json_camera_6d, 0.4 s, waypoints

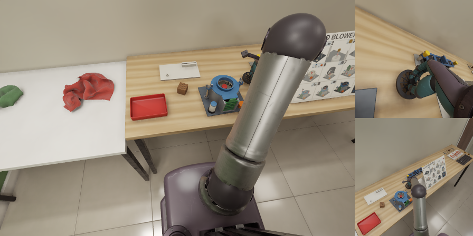R 395 -225 847, 0 52 86, 36 -80 48, 12, tips 15 32 124, 24 59 125, 6 59 125, -10 40 59, -21 39 54. Base. Camera 646, 0 -52 -86
{"arm": {"position": [0.395, -0.225, 0.847], "rotation": [-0.932, -0.308, 0.189, 0.361, -0.798, 0.482], "gripper": 0.012, "thumb": [0.015, 0.032, 0.124], "index": [0.024, 0.059, 0.125], "middle": [0.006, 0.059, 0.125], "ring": [-0.010, 0.040, 0.059], "little": [-0.021, 0.039, 0.054]}, "base": [0.000, 0.000, 0.000]}

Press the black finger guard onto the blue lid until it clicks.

{"arm": {"position": [0.395, -0.232, 0.836], "rotation": [-0.932, -0.309, 0.188, 0.362, -0.798, 0.483], "gripper": 0.000, "thumb": [0.016, 0.040, 0.121], "index": [0.023, 0.055, 0.124], "middle": [0.006, 0.055, 0.123], "ring": [-0.011, 0.042, 0.056], "little": [-0.021, 0.040, 0.052]}, "base": [0.000, 0.000, 0.000]}
